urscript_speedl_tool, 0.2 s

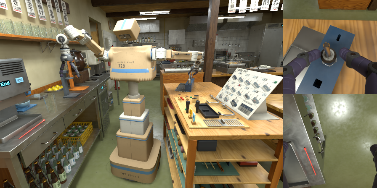R -508 157 998, 0 100 0, 96 0 -29, 126, tips 0 -74 146, 0 74 147. L 584 313 1685, -3 75 66, 100 0 4, 28, tips 0 22 146, 0 -22 146. Base. Camera 1296, -1 30 95, 100 4 0

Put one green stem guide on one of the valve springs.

speedl(in_tool([0.000, 0.000, 0.000, 0.00, 0.00, 0.00]), a=5) # right
rq_move(0) # right
set_thumb([0.000, 0.000, 0.000]) # right
set_index([0.000, 0.000, 0.000]) # right
speedl(in_tool([0.016, -0.001, -0.019, 0.00, 0.00, 0.00]), a=5) # left
rq_move(199) # left
set_thumb([0.000, 0.000, 0.000]) # left
set_index([0.000, 0.000, 0.000]) # left
set_base([0.000, 0.000, 0.00])
